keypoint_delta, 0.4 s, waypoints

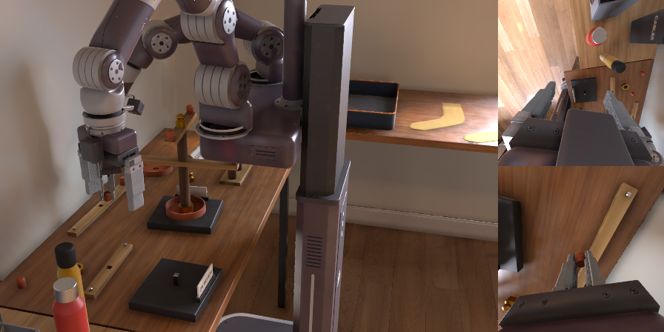R -407 793 1478, 0 100 1, -97 0 -26, 19. L -238 485 909, 0 100 0, -82 0 57, 94. Base. Camera 856, 0 43 90, 100 1 0

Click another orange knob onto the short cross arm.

R560505347480500493516500503 L501500500500499500500500500 B500500500
